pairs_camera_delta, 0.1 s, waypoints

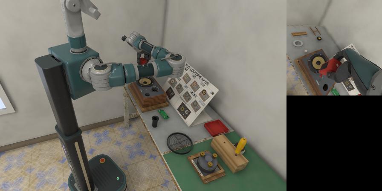R -1 -220 1255, -3 78 62, 67 -45 60, 37, tips 20 19 125, 23 70 125, 5 71 125, -10 42 56, -22 42 51. Base. Camera 898, 3 -79 -62

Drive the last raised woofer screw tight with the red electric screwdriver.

position x=+0 y=+0 z=+1 rotation rx=+0.1 ry=+0.0 rz=+0.3 grip=-14 thumb thumb_x=+10 thumb_y=+33 thumb_z=-11 index index_x=-1 index_y=-14 index_z=-4 middle middle_x=+0 middle_y=-17 middle_z=-7 ring ring_x=+0 ring_y=+0 ring_z=+0 little little_x=+1 little_y=-1 little_z=+1
